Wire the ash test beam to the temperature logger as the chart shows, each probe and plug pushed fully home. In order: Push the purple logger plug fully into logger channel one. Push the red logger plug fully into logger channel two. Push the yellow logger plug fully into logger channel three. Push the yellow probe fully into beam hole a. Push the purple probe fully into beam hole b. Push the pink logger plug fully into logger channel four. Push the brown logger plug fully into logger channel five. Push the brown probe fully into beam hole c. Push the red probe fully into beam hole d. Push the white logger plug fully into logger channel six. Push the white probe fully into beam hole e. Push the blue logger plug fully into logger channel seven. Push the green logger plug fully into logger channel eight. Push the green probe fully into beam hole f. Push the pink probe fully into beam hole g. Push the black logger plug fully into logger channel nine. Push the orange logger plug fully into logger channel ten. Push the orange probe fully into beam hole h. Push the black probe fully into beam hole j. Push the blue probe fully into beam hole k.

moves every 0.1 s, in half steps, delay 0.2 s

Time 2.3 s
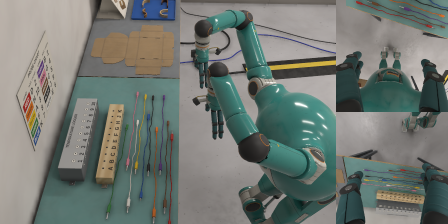C543 R537784616499600500519500402126t500425646i512574647m488574647e586748668 L543776535500600500483500599126t500575645i512426647m488426647e566737466

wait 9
Rt500501500i500499500m500499500 L503500497
Rt500509500i500491500m500491500 L512502482
Rt500512500i500488500m500488500 L527504465
Rt500511500i500489500m500489500 L542504446
Rt500508499i500490499m500490499 L553504433
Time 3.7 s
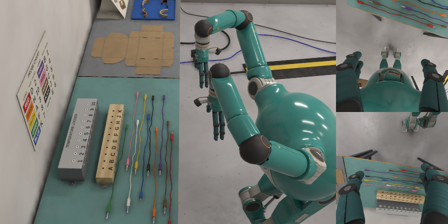C543 R537784616500600500519500402116t500433646i512566647m488566647e586748668 L546777531500600500483500599126t500575645i512426647m488426647e568737461

Rt500507500i500489500m500489500 L560506422
Rt500506500i500489500m500489500 L563506417e557512419
Rt500506500i500488500m500488500 L563506417e564514421
Rt500507500i500489497m500489497 L565506417e568520424
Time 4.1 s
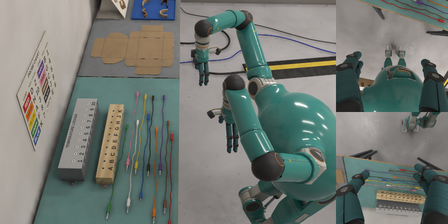C543 R537784616500600500519500402094t500442646i512553647m488553647e586748668 L558778515499600501483499599126t500575645i512426647m488426647e577739444

Rt500508500i500489493m500489493 L566508415e574526425
Rt500508499i500488486m500488486 L564508415e581530429
Rt500508497i500488486m500488486 L563506417
Rt500509494i500489490m500489490 L565506417
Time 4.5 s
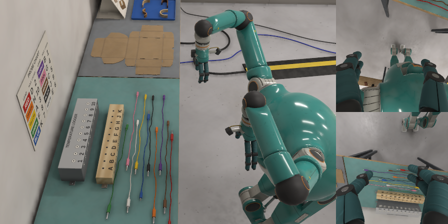C543 R537784616499600500519500402070t500451646i512538640m488538640e586748668 L572779496499600501483499598126t500575645i512426647m488426647e594745427

Rt500509491i500489496m500489496 L566506415
Rt500512487i500490499m500490499 L563506419
Rt500511489i500495500m500495500 L548506438
Rt500509493i500495500m500495500 L533504459
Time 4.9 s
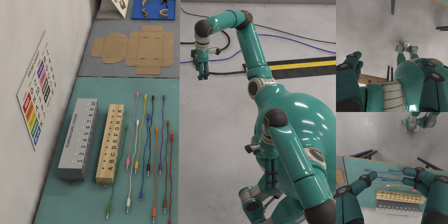C543 R537784616500600500519500402045t500463637i512525631m488525631e586748668 L586781478499600501483499598126t500575645i512426647m488426647e614755415

Rt500506497i500496500m500496500 L525502467
Rt500505500 L521502472
Rt500505500 L513502481500500498500
Rt500503500
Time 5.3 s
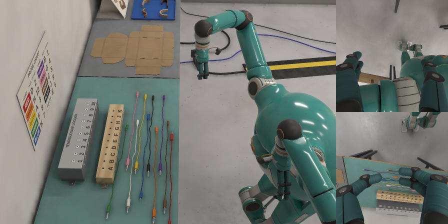C543 R537784616500600500519500402030t500473629i512519631m488519631e586748668 L592782469499600500483499598126t500575645i512426647m488426647e624761412

Rt500506498i500497498m500497498
Rt500505500i500499500m500499500
Rt500504499i500497499m500497499
Rt500501501i500501501m500501501
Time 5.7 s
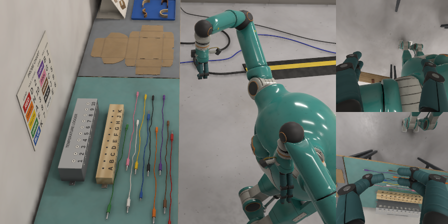C543 R537784616500600500519500402022t500478629i512517630m488517630e586748668 L593782468500600501483499599126t500575645i512426647m488426647e625762412

Rt500501501 B506501496
B518501488
B533502477
B545503469
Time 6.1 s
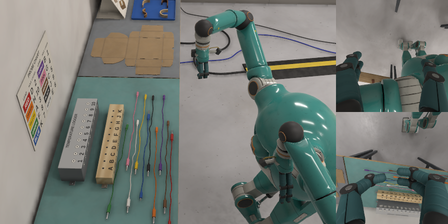C543 R536783617499600500517500401021t500480630i512518630m488518630e585748668 L590781468499600500484499599126t500575645i512426647m488426647e620761412

B554503463
B558503460
B558503460
B553503463
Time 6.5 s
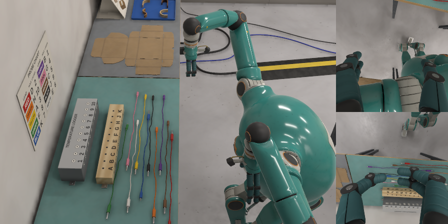C543 R521784622499600500507500400020t500480630i512518630m488518630e576748668 L558782469500600501495499600126t500575645i512426647m488426647e584761409

B545503469
B533502477
B520501486
hold
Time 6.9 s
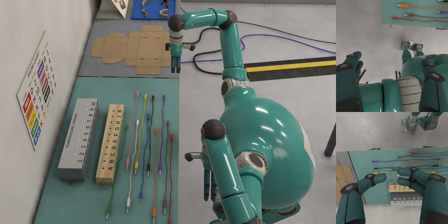C543 R508784628500600500497500400020t500480630i512518630m488518630e568748669 L530782472500600501504499600126t500575645i512426647m488426647e551761410

hold
hold
hold
hold
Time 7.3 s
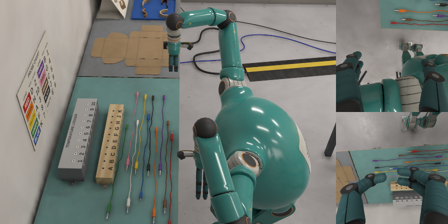C543 R509784629499600500496500400020t500480630i512518630m488518630e568748669 L530782473500600501505499600126t500575645i512426647m488426647e548761411

hold
hold
hold
hold
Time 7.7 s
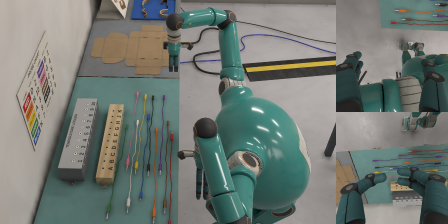C543 R508784629499600500496500400020t500480630i512518630m488518630e568748669 L529782473500600501505499600126t500575645i512426647m488426647e548761411

hold
R502490500e513478491 L502492500e506490499
R504472501500500502500e530444477 L504474501500500502500e510472500
R504456499e541416465 L504458499501500504500e510458500
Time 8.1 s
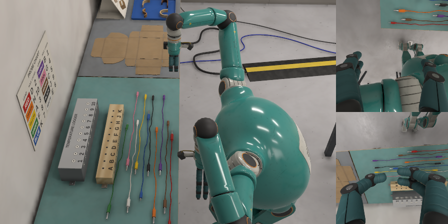C543 R508783629500600500496500400020t500480630i512518630m488518630e569746668 L529781473500600500505500600126t500575645i512426647m488426647e549761411

R502458500e539408460 L502458499500500502500e506458499
R498472501e530418460 L496472499499500498500e500466500
R496492501500500498500e519442463 L492492500499500496500
R496502501e508474477 L494504501501500496500
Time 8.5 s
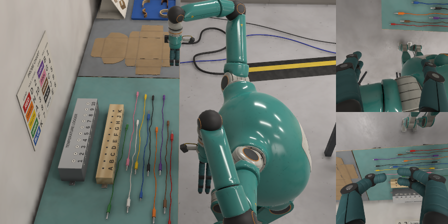C543 R509774629499600500496500400020t500481630i512518630m488518630e577728659 L530772473498600500505500600126t500575645i512426647m488426647e550752411

hold
hold
hold
hold
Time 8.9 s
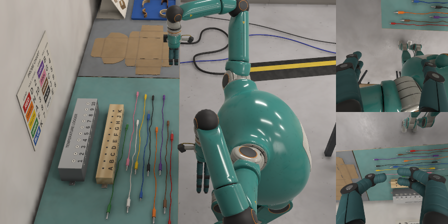C543 R508775629500600500496500400020t500481630i512518630m488518630e577724657 L529773473500600501505499600126t500575645i512426647m488426647e550752411

hold
R500502500500498500500
R499502504500494500500
R499502506500492500500e501502502
R498502508500488502500e504500501
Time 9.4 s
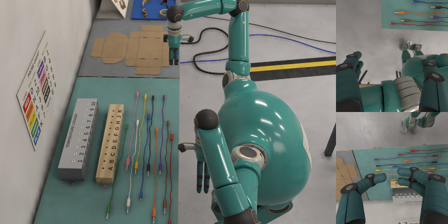C543 R508775630500600500498500400020t500481630i512518630m488518630e577725657 L529773473500600501505499600126t500575645i512426647m488426647e550752411

R498504510500484502500e505502503
R497506512500482502500e503504505
R497508514500480502500e502506507
R498508516500476502500e504508507
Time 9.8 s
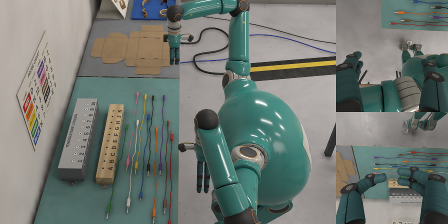C543 R507776632499600499509500400020t500481630i512518630m488518630e578725658 L529773473500600501505499600126t500575645i512426647m488426647e550752411

R498508518500472502500e504508509
R495510519500468502500e504510509
R495512519501466502500e504510509
R497514522501464502500e504510509
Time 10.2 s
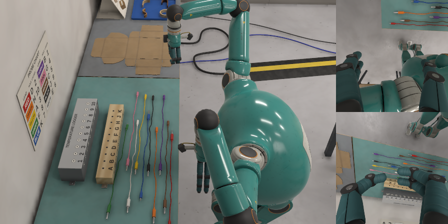C543 R507778635497600498530499405020t500481630i512518630m488518630e579727660 L529773473500600501505499600126t500575645i512426647m488426647e550752411

R497514522501462502500e505510512
R496516524501458502500e503512511
R494518523501454502500e503514511
R494518525501454502500e503514513
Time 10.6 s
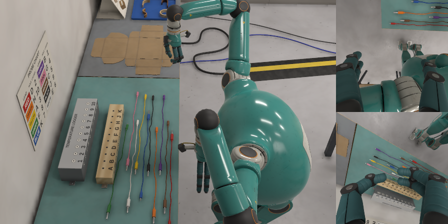C543 R506781640496600498556501417020t500481630i512518630m488518630e580730662 L529773473500600501505499600126t500575645i512426647m488426647e550752411

R496520526501452502500e505514514
R496522526501448504500e505514514
R496526526501444502500e503516513
R496526524503442503500e501518515
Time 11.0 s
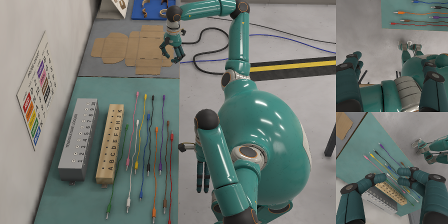C543 R505786646494600497582503443020t500481630i512518630m488518630e581733665 L529773473500600501505499600126t500575645i512426647m488426647e550752411

R494528523503442503500e501518515
R494528523503440503500e501516513
R497530522503438503500
R495530519503436503500
